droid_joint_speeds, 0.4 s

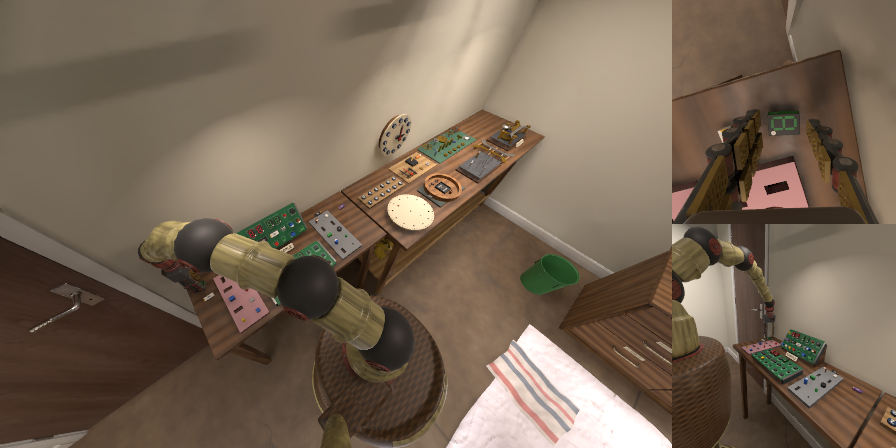R joints -29 50 26 55 -1 49 -45, 683 366 47, 1 -1 -100, 97 -26 1, 48. Torso joints 276. Base. Camera 37 150 958, 45 -38 -81, -64 -77 1

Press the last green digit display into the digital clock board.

[0.00, 0.06, 0.00, -0.03, 0.00, -0.03, 0.00, 0.64, 0.000, 0.000, 0.000, 0.000]
